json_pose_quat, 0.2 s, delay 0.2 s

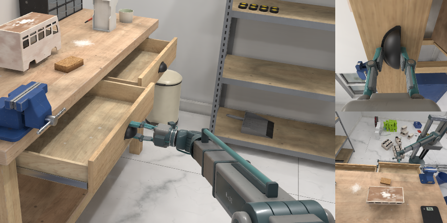R 548 -629 769, 100 -1 0, 0 0 -100, 32. Base. Camera 146 663 1551, 19 -87 -46, -97 -25 7
{"arm": {"position": [0.548, -0.629, 0.769], "rotation": [0.499, -0.498, 0.501, -0.502], "gripper": 0.032}, "base": [0.000, 0.000, 0.000]}

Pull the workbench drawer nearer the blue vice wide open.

{"arm": {"position": [0.445, -0.628, 0.768], "rotation": [0.496, -0.495, 0.504, -0.505], "gripper": 0.000}}
